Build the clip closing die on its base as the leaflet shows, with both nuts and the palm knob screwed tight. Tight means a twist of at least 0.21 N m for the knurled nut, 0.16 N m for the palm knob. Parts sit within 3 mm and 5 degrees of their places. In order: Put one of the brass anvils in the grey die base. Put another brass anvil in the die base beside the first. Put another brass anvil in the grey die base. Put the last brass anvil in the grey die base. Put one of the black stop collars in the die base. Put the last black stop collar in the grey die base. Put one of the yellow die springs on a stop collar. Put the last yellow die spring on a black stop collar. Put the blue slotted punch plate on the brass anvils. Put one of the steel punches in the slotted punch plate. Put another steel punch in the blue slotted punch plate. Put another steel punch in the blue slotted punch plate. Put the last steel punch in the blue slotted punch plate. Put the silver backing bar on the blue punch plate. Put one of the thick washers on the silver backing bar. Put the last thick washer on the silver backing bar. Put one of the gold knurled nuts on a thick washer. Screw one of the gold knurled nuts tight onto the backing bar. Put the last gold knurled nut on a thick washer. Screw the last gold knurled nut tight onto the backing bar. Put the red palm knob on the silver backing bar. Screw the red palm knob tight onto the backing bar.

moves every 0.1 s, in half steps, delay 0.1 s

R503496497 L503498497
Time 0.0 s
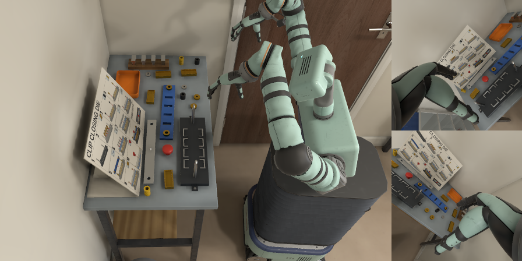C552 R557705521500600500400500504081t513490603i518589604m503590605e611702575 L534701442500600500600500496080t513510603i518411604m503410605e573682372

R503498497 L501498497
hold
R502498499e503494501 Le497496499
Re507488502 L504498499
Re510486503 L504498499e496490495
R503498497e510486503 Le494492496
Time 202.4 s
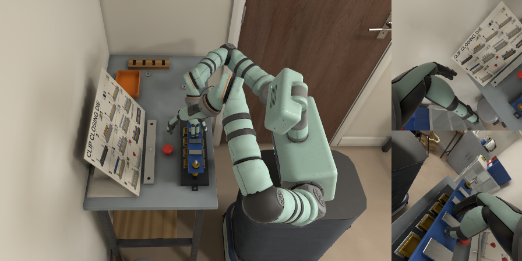C552 R513771461501600501499501400028t513519604i520562606m505559605e546744545 L505701407500600500600500504080t513510603i518411604m503410605e550680339

hold
Ri500497499 L501500485
L499506464
Ri500499500m500501500 L498514437
Ri500501500 L495518413
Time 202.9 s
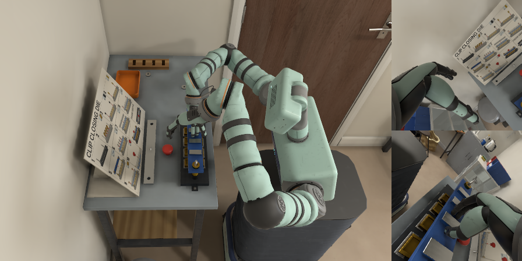C552 R513771461500600501499501400027t513519604i520558605m505560605e546744545 L504703399500600500600500504080t513510603i518411604m503410605e551683333

L495522399
Ri500501500 L494524395
L494524395
L494522395
L494524395
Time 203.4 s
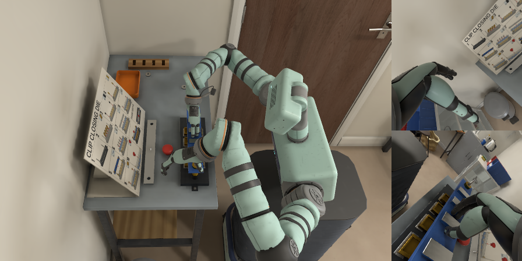C552 R513772461500600501499501400027t513519604i520559605m505559605e546744545 L502710371500600500600500504080t513510603i518411604m503410605e560695312

L494524395
L492522398
L493522402
Rm500500501 L496518417
L498512437
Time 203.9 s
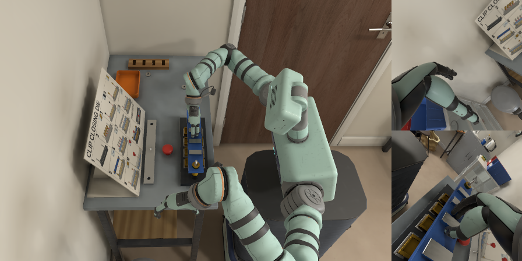C552 R513772461500600502499502400027t513519604i520559605m505559605e546744545 L500717344500600500600500504080t513510603i518411604m503410605e572706300

L499506462
L501502485
L502498500
hold
hold
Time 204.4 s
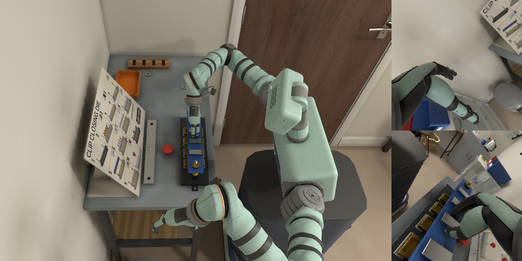C552 R513771461500600501499501400027t513519604i520559605m505559605e546744545 L499718339500600500600500504080t513510603i518411604m503410605e575708298

Rm500501500
hold
L502494502
hold
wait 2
R502482502
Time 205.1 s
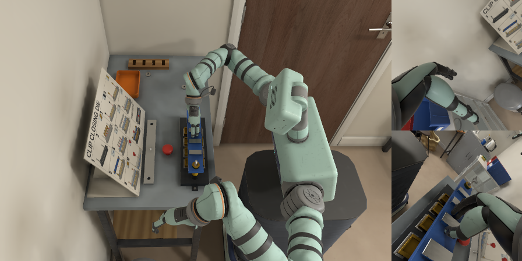C552 R513772461500600502499502400027t513519604i520559605m505559605e546744545 L499718339500600500600500504080t513510603i518411604m503410605e575708298

R502466502
R502462500 L504496501
R502468500
R502480500m500499500
hold
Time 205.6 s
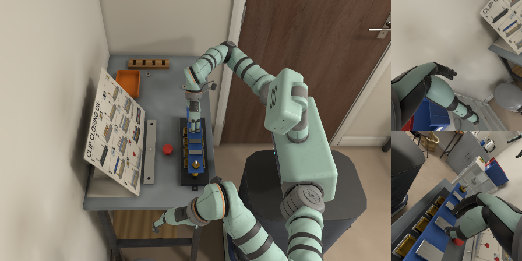C552 R513764461500600502499502400027t513519604i520559605m505560605e545740544 L500718339500600500600500504080t513510603i518411604m503410605e575708298

hold
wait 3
R503498504
hold
hold
hold
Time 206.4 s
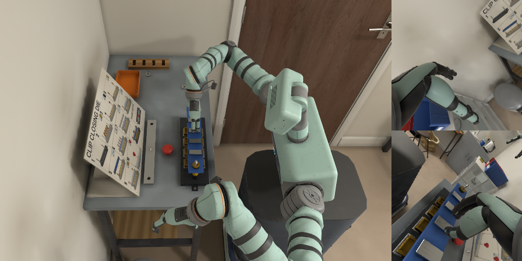C552 R513764461501600502499502400027t513519604i520559605m505559605e546740544 L500718339500600500600500504080t513510603i518411604m503410605e575708298

Rt500499501i500502501
Rt500493501i499509502m499493495
Rt500483501i497519501m499481481
Rt500475499i495524499m500479466
Rt500477498i495520497m500486467
Rm500496479
Ri497504498m501500490
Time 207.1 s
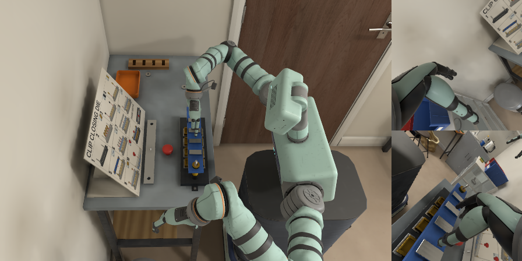C552 R513764461501600502499502400056t513493604i515587605m505536569e546740544 L500718339500600500600500504080t513510603i518411604m503410605e575708298

hold
hold
Ri500503499
hold
Rt500506501i500497500
Rt500512501i500491501
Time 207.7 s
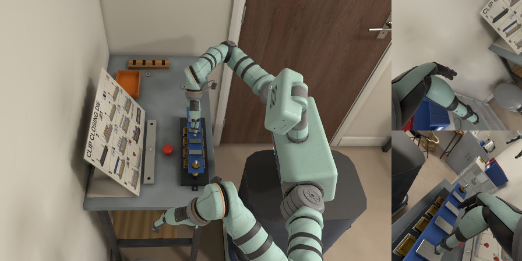C552 R513764461501600502499502400059t513490603i513587605m505536563e546740544 L500718339500600500600500504080t513510603i518411604m503410605e575708298

Rt500515501i500488501
Rt500512500i500493499
Rt500506500
Rt500505500i500495499
Rt500506500i500499500m500500499
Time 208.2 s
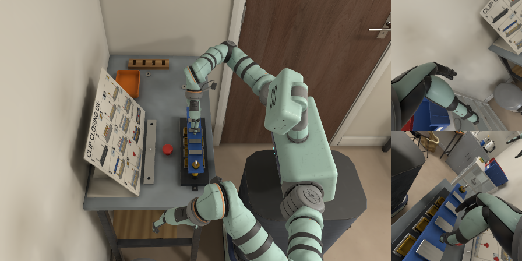C552 R513764461501600502499502400036t513506605i513573606m505536563e546740544 L500718339500600500600500504080t513510603i518411604m503410605e575708298

Rt500501500i500499500
Rt500501500i500497500
Rt500509499i500489499m500500498
Rt500501500i500498500m500500501
Rm500500501
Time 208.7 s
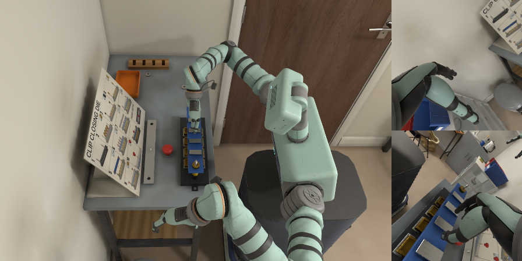C552 R513764461501600502499502400024t513513604i513565605m505536561e546740544 L500718339500600500600500504080t513510603i518411604m503410605e575708298

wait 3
Rt500499500
hold
hold
R502500500 L502498500
hold
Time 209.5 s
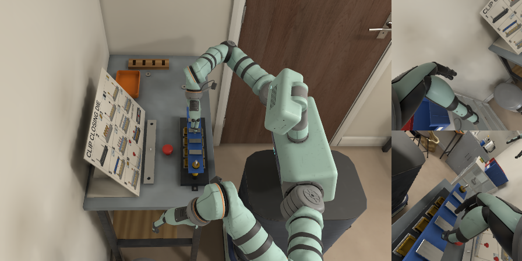C552 R513764461501600502499502400030t513510605i513568606m505536562e546740544 L500718339500600500600500504080t513510603i518411604m503410605e575708298

Re502496498 L502498502e502490500
R500498502 L502498502e506484499
R502498502e506492497 Le508478498
Re506492497 Le508476498
Re507488495 L500500500e510470500
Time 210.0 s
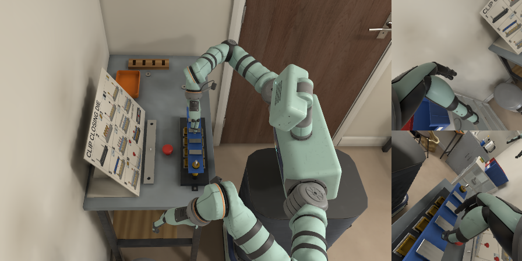C552 R513764461501600502499502400030t513510605i513568606m505536562e547737544 L500718339500600500600500504080t513510603i518411604m503410605e577703298

Re509488494 Le512468500
Re511486494 Le512464500
Re511486494 Le512462500
Re511486494 Le510462500
R502500500500500500500e511486492 Le508464500
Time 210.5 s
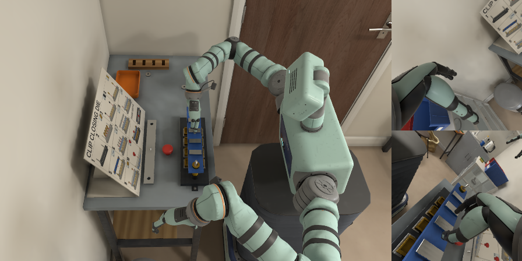C552 R513764461501600501499501400030t513510605i513568606m505536562e551733543 L499718339500600500600500504080t513510603i518411604m503410605e581693298

Re513484491 Le506464501
Re513484491 Le506462501
Re513484491 Le506462501
Re513484491 Le504464501
R502496502e513484491 L502496502e502464502
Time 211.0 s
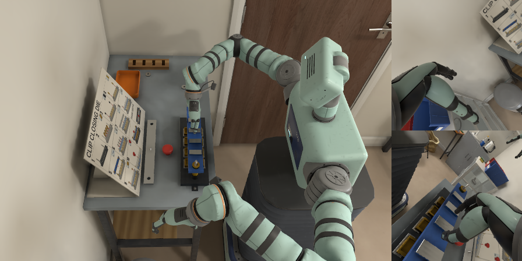C552 R512765461501600501499501400030t513510605i513568606m505536562e554728541 L499718339500600500600500504080t513510603i518411604m503410605e584683298

Re513484491 Le502466502
Re510484490 Le502466502
Re510484490 Le500468502
R502496500e510484490 Le500470500
Re508486490 L504496499e498474500
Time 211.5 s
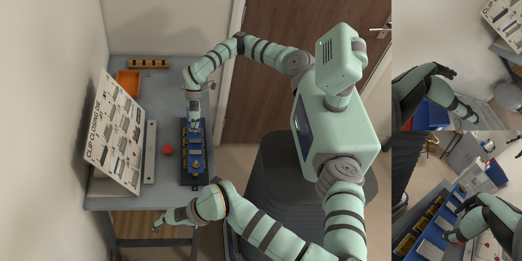C552 R512764461501600501499501400030t513510605i513568606m505536562e558723539 L499718339500600500600500504080t513510603i518411604m503410605e585674298

Re507490493 Le498480500
L502496502
Re502494498 Le498492500
R500494502
hold
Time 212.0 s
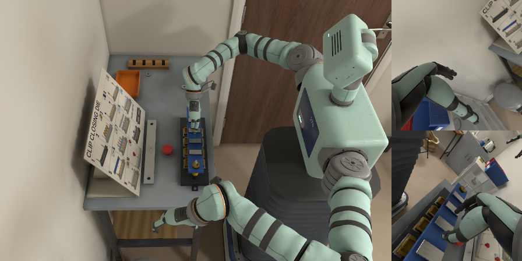C552 R512764461501600501499501400030t513510605i513568606m505536562e559721538 L499718339500600500600500504080t513510603i518411604m503410605e584670298

hold
hold
R502496500
hold
R498496500500506500500
R489494498500518500500
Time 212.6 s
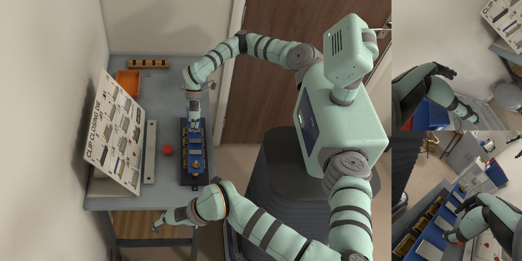C552 R512764461501600502497502400030t513510605i513568606m505536562e559721538 L499718339500600500600500504080t513510603i518411604m503410605e585670298

R481492496502528500500
R473494495502534500500
R468494492502536500500
R466496490502534500500
R465500488502534500500
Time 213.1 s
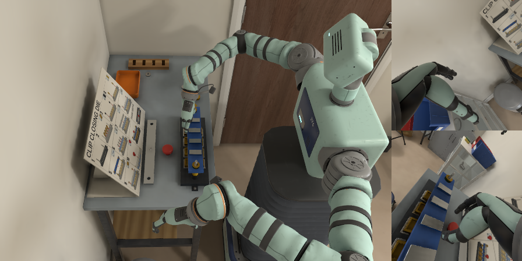C552 R504764460503600503467504406030t513510605i513568606m505536562e556720536 L499718339500600500600500504080t513510603i518411604m503410605e585670298

R463500489500536500500
R461502489500536500500
R463504489500534502500
R463506489500534502500
R463508489500536502500
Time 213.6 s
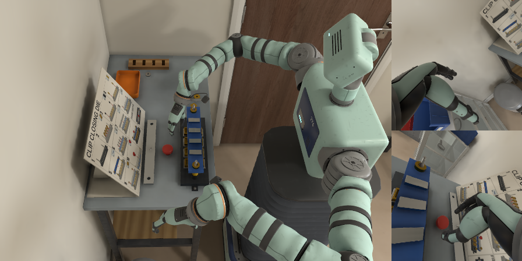C552 R493766456505600502438505422030t513510605i513568606m505536562e552721530 L499718339500600500600500504080t513510603i518411604m503410605e585670298

R464512491500536502500
R464514493500534502500
R466516492500534502500
R466518492498536502500
R466520494499536504500
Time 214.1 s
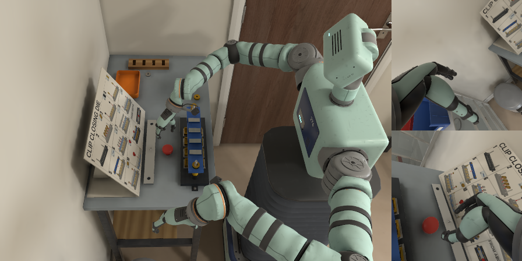C552 R482771454505600500415504447030t513510605i513568606m505536562e548725523 L499718339500600500600500504080t513510603i518411604m503410605e585670298

R469524496501534504500
R469526496501534504500
R469530496501536504500
R471534499501536506500
R474538501501534506500
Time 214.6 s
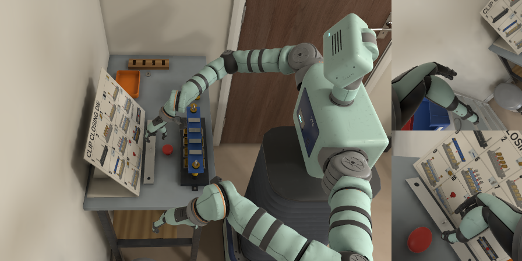C552 R473779453502600499402502478030t513510605i513568606m505536562e545730514 L499718339500600500600500504080t513510603i518411604m503410605e585670298

R478540502501530504500
R486538503500522502500
R494528503502512502500
R500512502502506502500
R502502502500502502500
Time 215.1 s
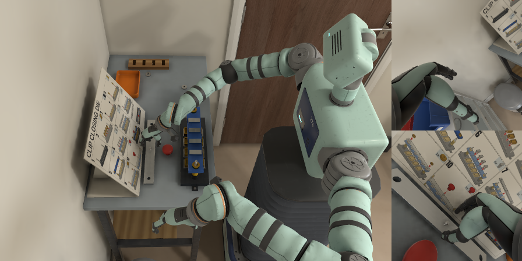C552 R469788453500600500400500495030t513510605i513568606m505536562e545735507 L499718339500600500600500504080t513510603i518411604m503410605e585670298

hold
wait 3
R503496504
hold
hold
hold
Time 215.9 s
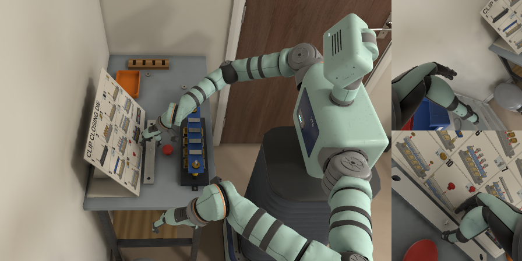C552 R469788453500600500400500495030t513510605i513568606m505536562e545735507 L500718339500600500600500504080t513510603i518411604m503410605e585670298

R502510502
R502522502
R502522502
R502516500
R502514500
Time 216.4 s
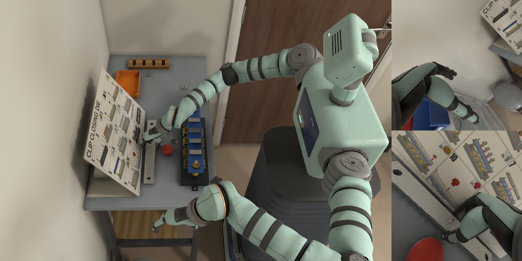C552 R469793453500600500400500495030t513510605i513568606m505536562e546737506 L499718339500600500600500504080t513510603i518411604m503410605e585670298

R502512502
R503506504
hold
R502498502
hold
Rt500503500i500497500
R502498502t500505500i500495500
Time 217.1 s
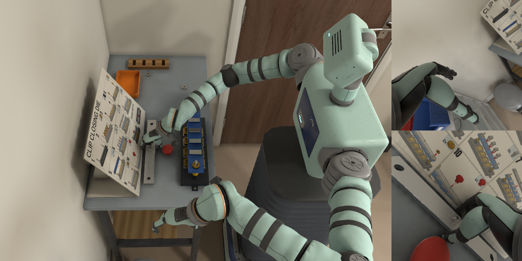C552 R469795453500600500400500495030t513510605i513568606m505536562e546738505 L500718339500600500600500504080t513510603i518411604m503410605e585670298

Rt500505500
R502498502t500505500i500500499
Rt500504500i500501500
Rt500504500
Rt500504500
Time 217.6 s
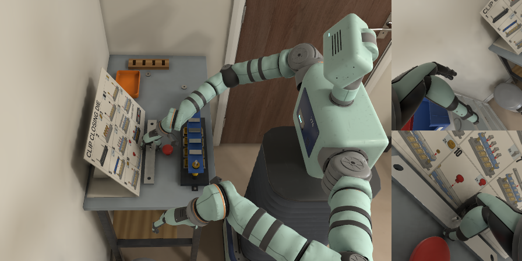C552 R469796453500600500400500495022t513518605i513567606m505536562e546738505 L500718339500600500600500504080t513510603i518411604m503410605e585670298

Rt500504500
Rt501513497i501486498m500500499
R502494502t502527491i503471492m500500497
R502480502t504537482i505462484
R504460501t504536483m500500497
R515440501t504537482i506461483m500500497
R527430503
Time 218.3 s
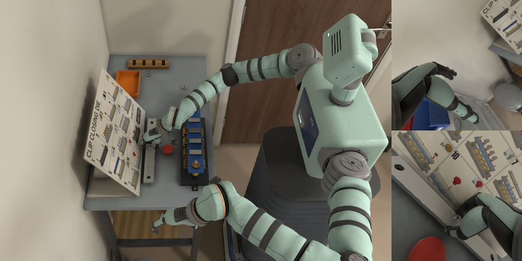C552 R470790453500600500400500495017t513521604i513565605m505537559e546736508 L499718339500600500600500504080t513510603i518411604m503410605e585670298

R542426506m500500497
R556430505e508480539
R564436506
R568440505t504537482m500500498
R572444504
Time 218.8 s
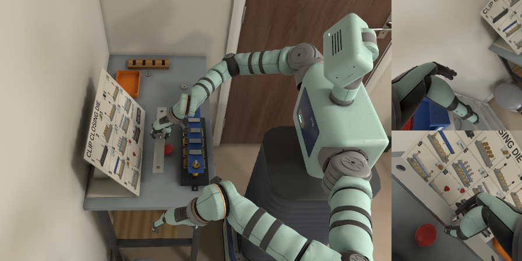C552 R483773454499600500400499495017t513521604i512564605m505537555e550732519 L500718339500600500600500504080t513510603i518411604m503410605e585670298

R572448504
R574448504m500501498
R574452504
R572464504
R568476503
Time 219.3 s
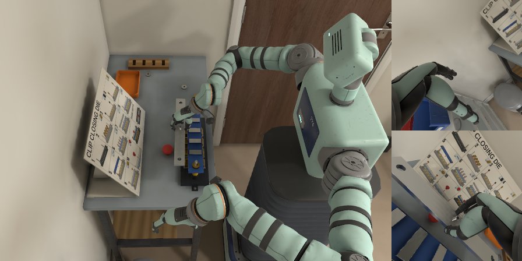C552 R503760455499600500400499495017t513521604i512564605m505538553e553730526 L499718339500600500600500504080t513510603i518411604m503410605e585670298

R555492501
R539504501
R521504502
hold
hold
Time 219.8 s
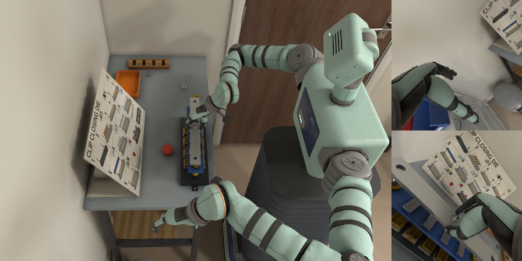C552 R513760455499600500400499495018t513521604i512564605m505538552e555730528 L499718339500600500600500504080t513510603i518411604m503410605e585670298

hold
R502502500500498500500
R502506500498496500500
R502508500498496500500
R502510502
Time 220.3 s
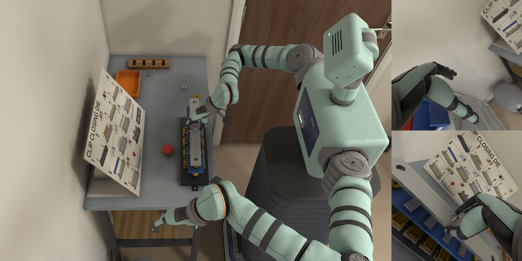C552 R513762455500600499400500493018t513521604i512564605m505538552e556731529 L499718339500600500600500504080t513510603i518411604m503410605e585670298

R504514501
R502516502
R502516500
R502514500
R502514502
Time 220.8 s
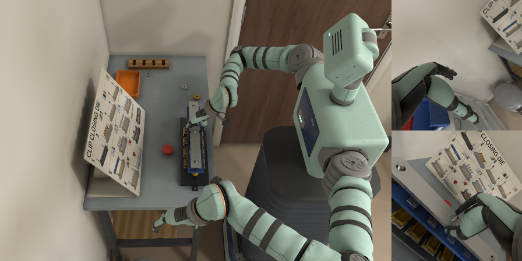C552 R513767455500600499400500493018t513521604i512564605m505538552e558734529 L499718339500600500600500504080t513510603i518411604m503410605e585670298

R502510502
hold
R502500500
R502500500t503537482
hold
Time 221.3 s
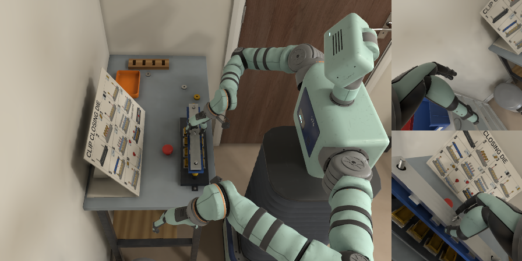C552 R513769455499600499400499493018t513521604i513565605m505538552e559735529 L500718339500600500600500504080t513510603i518411604m503410605e585670298

R502502502t502529488i505469490
Rt501511498i502489499
Rt500499500i499500500
Rt500499500i499501500
R502500500t500499500i499501500
Rt500498500i500502500
Rt500494500i500505500m500500502
Rt500487499i501508499m500499505
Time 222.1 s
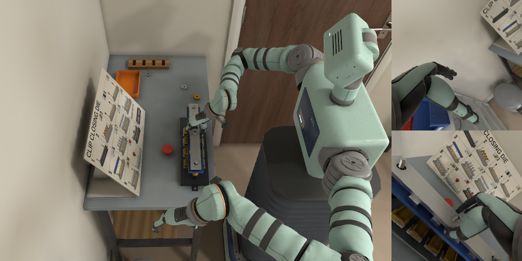C552 R513769455500600499400500493023t513517605i512568605m505538553e559735529 L499718339500600500600500504080t513510603i518411604m503410605e585670298

Rt500490500i501505500m500498506
Rt500495500i501501500m500499506
Ri500497500m500500505
hold
Ri500498500
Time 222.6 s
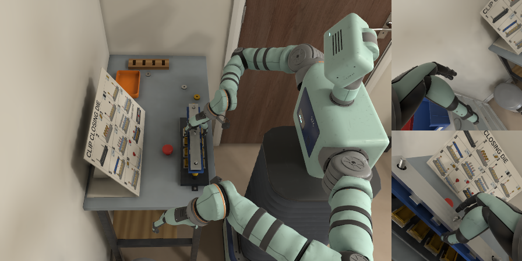C552 R513769455500600499400500493034t513507605i513572605m505536561e559735529 L499718339500600500600500504080t513510603i518411604m503410605e585670298

hold
hold
R502482502
R502466502
R502462502
R502468502m500500501
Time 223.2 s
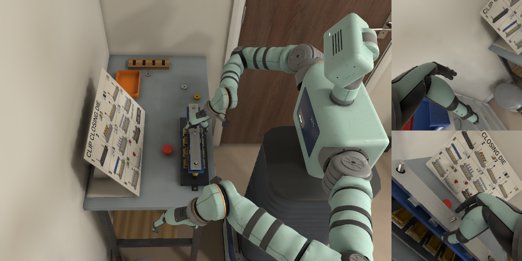C552 R513765455499600499400499493033t513507605i513571605m505536562e557733529 L500718339500600500600500504080t513510603i518411604m503410605e585670298

R502480502
hold
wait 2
Ri500501500
Rt500496501i500505501
Rt500490500i500512500
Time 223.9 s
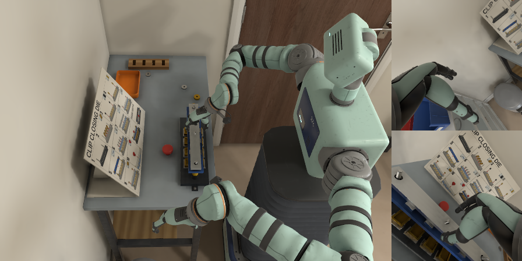C552 R514762455500600499400500493035t513506605i513573606m505536563e557732529 L500718339500600500600500504080t513510603i518411604m503410605e585670298

Rt500485499i500515499
Rt500486498i500512498
hold
hold
hold
hold
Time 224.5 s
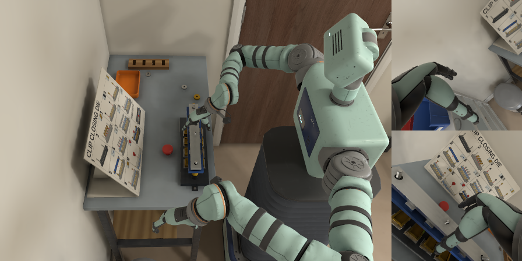C552 R514762455500600499400500493060t513489603i512589604m505536563e557732529 L500718339500600500600500504080t513510603i518411604m503410605e585670298

R499494515500498500500t500508500i500495501
R498492531500494500500t500512497i500490498
R498492553500492500500t500513492i500488494
R496490572500492500500t500513487i500488487
R495490587500492500500t500512490i500490489
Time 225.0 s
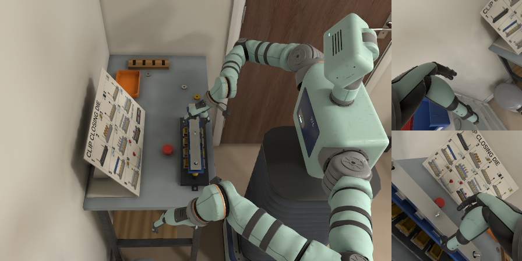C552 R512761466500600499401500488037t513505597i513573598m505536563e564726539 L499718339500600500600500504080t513510603i518411604m503410605e585670298

R493492597500494500500t500510494i501491493
R493496599500494500500t500505499i501496499m500500499
R493500599500494500500t500501499i500498499m500501500
R491510598500494500500t500504499i500495499m500500499
R488518594500494500500t501511497i502489496m500500498
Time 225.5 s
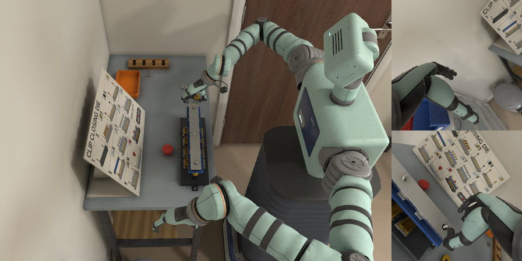C552 R510761493500600499402500481023t513515591i513564591m505537562e582712554 L500718339500600500600500504080t513510603i518411604m503410605e585670298

R487528592500494500500t500500499i500498500m499500500
R485536591t500497500i499503501m500500501
R484542587502496502500t500495501
R484546585502494502500
R484548583
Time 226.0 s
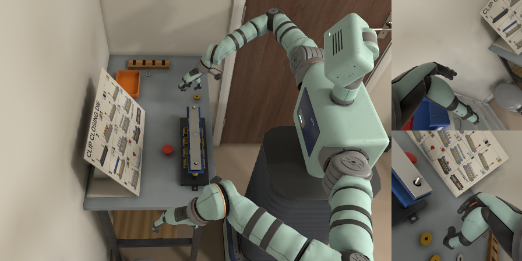C552 R506772518500600500403500476022t513515590i514563591m505537562e591707557 L500718339500600500600500504080t513510603i518411604m503410605e584670298

R485550580500496500500
R485552580500494500500
R485550580
R488544574502496502500
R490540565502494502500
